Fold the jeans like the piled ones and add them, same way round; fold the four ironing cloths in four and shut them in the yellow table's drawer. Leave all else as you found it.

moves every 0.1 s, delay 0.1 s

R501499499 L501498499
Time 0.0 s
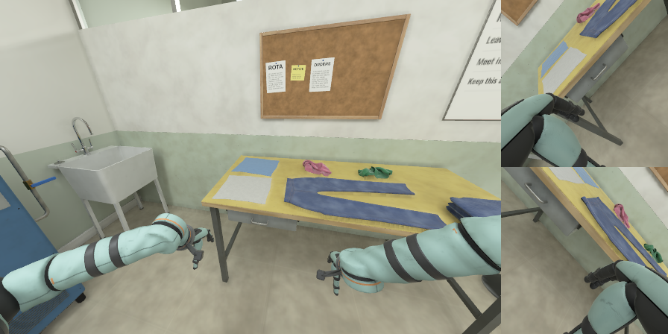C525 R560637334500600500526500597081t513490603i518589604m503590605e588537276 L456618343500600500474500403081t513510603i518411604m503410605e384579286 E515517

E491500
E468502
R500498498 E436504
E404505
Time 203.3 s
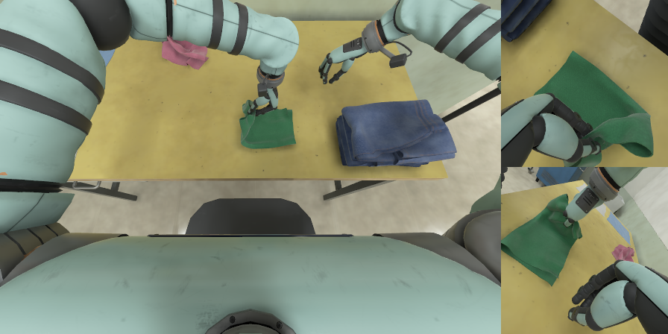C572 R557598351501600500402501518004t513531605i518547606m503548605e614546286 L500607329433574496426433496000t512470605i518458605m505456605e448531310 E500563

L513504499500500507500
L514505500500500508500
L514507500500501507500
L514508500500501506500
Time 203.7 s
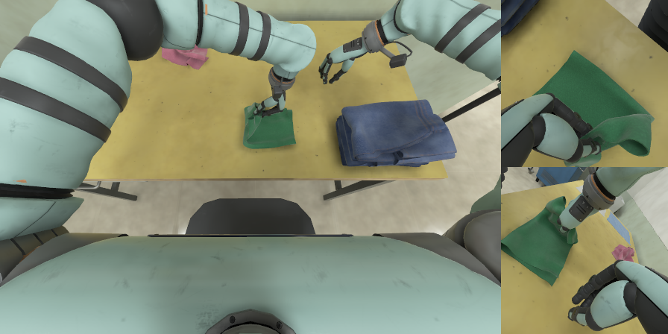C572 R557598351501600500402501518004t513531605i518547606m503548605e614546286 L505609329425566495434425496000t512470605i518458605m505456605e460535308 E500563

L514509500500500505500
L513509499500500504500
L512509499500500503500
L511509500501500502500e519523489
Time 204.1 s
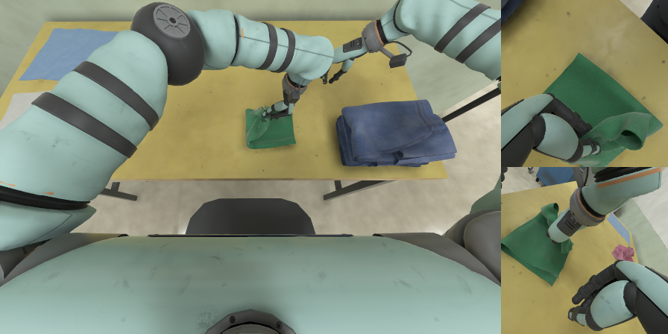C572 R557598351501600500402501518004t513531605i518547606m503548605e613546286 L512614330420560495440420497000t512470605i518458605m505456605e472542304 E500563

L509509500e516523490
L506508499500501501500e514518489
L502503498e509511492
L500500498e504505497
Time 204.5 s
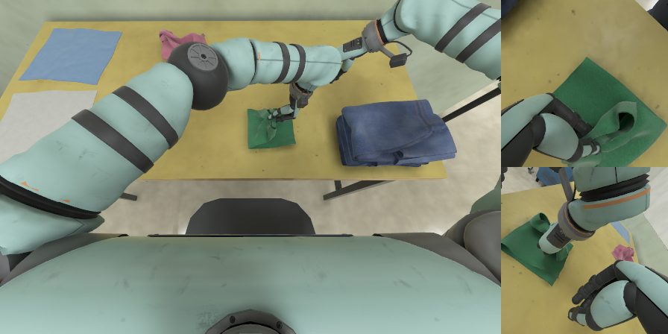C572 R557598351501600500402501518004t513531605i518547606m503548605e613546286 L516618330418557495443418497000t512470605i518458605m505456605e479550299 E500563

Le502502498
hold
hold
hold
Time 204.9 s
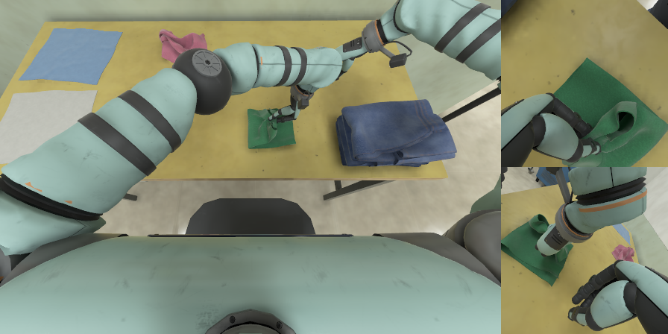C572 R557598352501600500402501518004t513531605i518547606m503548605e613546286 L517619330418557495443418497000t512470605i518458605m505456605e479551299 E500563

hold
hold
L502498498500500497500
L506498498501500495500
L508499498501500493500e496505501
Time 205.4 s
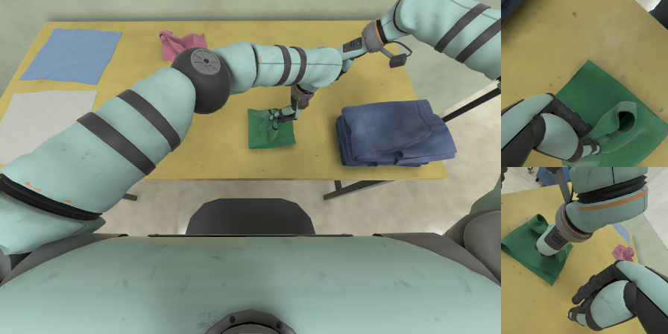C572 R557598351501600500402501518004t513531605i518547606m503548605e613546286 L518619330420560496440420497000t512470605i518458605m505456605e479550299 E500563

L509500498501500491500
L509501498500500489500
L508501499500500488500
L507502499501499488500
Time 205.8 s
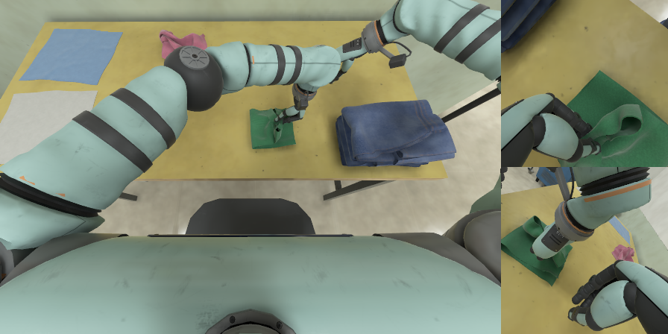C572 R557598352501600500402501518004t513531605i518547606m503548605e613546286 L523620330429570496430429496000t512470605i518458605m505456605e475551301 E500563

L505502499501499489500
L502501498500500493500
hold
hold
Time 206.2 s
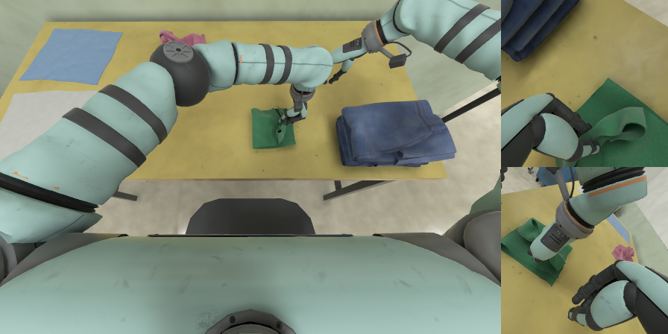C572 R557598352501600500402501518004t513531605i518547606m503548605e613546286 L525622330439579496421439496000t512470605i518458605m505456605e470552304 E500563

hold
L498497499500500496500
L497497499501500492500t504470485i498518491m499506496
L495497499501500490500t501492496i500496500m499492500
L495497499501500488500t500514499i500481501m499483500
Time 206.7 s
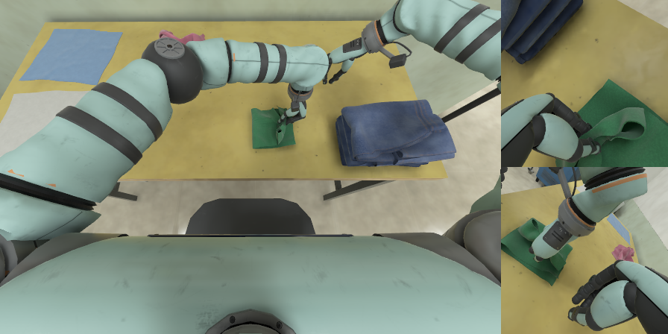C572 R557598352501600500402501518004t513531605i518547606m503548605e613546286 L525621330444582497418443495000t512470605i518458605m505456605e465551306 E500563

L496497499501500487500t501521499i500477500m500479500
L496497498500500487500t500524500i500480499m500481500
L495498499500500486500t500514500i500487499m500489500
L494499499501500486500t500505500
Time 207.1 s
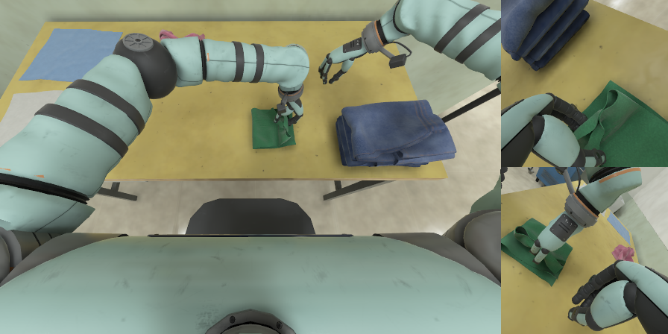C572 R557598352501600500402501518004t513531605i518547606m503548605e614546286 L524621330460592498408460495035t513485604i518438606m504436605e453553309 E500563

L493500499501500486500i500497500
L493501499500500485500
L494501499500500485500
L494502499501500486500
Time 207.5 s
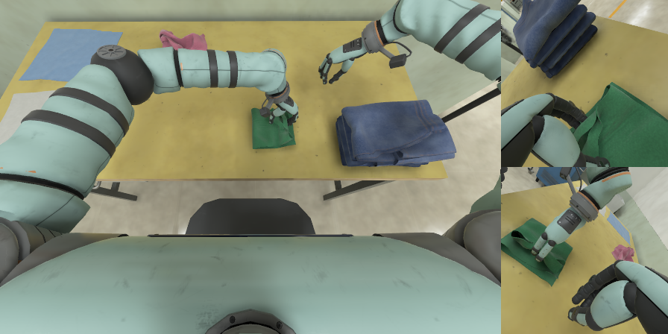C572 R557598352501600500402501518004t513531605i518547606m503548605e614546286 L523622330481598499402481494046t513490604i518432605m504432605e440558309 E500563

L495502498501500486500
L495502498501500486500
L496501499500500487500
L496501499500500488500e486515493
